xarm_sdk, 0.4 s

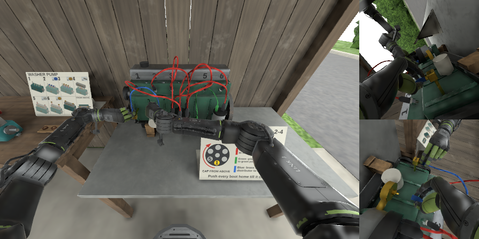R 623 110 286, 89 -24 -40, 27 96 4, 6, tips 15 34 124, 22 57 125, 6 54 125, -10 43 56, -22 41 51. L 637 269 264, 80 -57 -17, 58 82 -1, 7, tips 11 -36 123, 25 -56 126, 3 -59 125, -10 -42 56, -22 -41 51. Base. Head 0 41. Camera 105 1 677, 75 0 -66, 0 -100 0
right.set_servo_cartesian([623.2, 110.0, 286.3, 174.9, 66.3, 159.5])
right.set_gripper_position(52)
right.move_thumb(15.1, 34.5, 124.1)
right.move_index(22.3, 57.2, 125.3)
right.move_middle(5.7, 53.6, 125.0)
right.move_ring(-10.4, 42.7, 56.4)
right.move_little(-21.7, 41.3, 51.3)
left.set_servo_cartesian([636.9, 268.6, 264.4, -176.8, 80.2, 147.9])
left.set_gripper_position(61)
left.move_thumb(11.2, -35.9, 123.4)
left.move_index(25.3, -56.2, 125.6)
left.move_middle(3.5, -59.2, 125.3)
left.move_ring(-9.9, -42.4, 56.0)
left.move_little(-21.8, -41.4, 51.1)
base.move(0.0, 0.0, 0.0)
head.move(0.0, 41.3)

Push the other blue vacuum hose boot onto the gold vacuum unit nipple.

right.set_servo_cartesian([624.4, 110.6, 285.7, 175.0, 66.3, 159.6])
right.set_gripper_position(0)
right.move_thumb(19.3, 55.4, 116.1)
right.move_index(20.1, 40.4, 118.1)
right.move_middle(5.5, 47.2, 121.9)
right.move_ring(-10.6, 42.9, 56.0)
right.move_little(-21.2, 41.3, 51.3)
left.set_servo_cartesian([638.7, 269.9, 264.8, -178.2, 79.5, 146.9])
left.set_gripper_position(0)
left.move_thumb(18.1, -63.4, 110.7)
left.move_index(21.1, -40.8, 118.6)
left.move_middle(4.7, -43.9, 118.2)
left.move_ring(-10.0, -42.6, 55.8)
left.move_little(-21.4, -41.4, 51.0)
base.move(0.1, 0.0, 0.0)
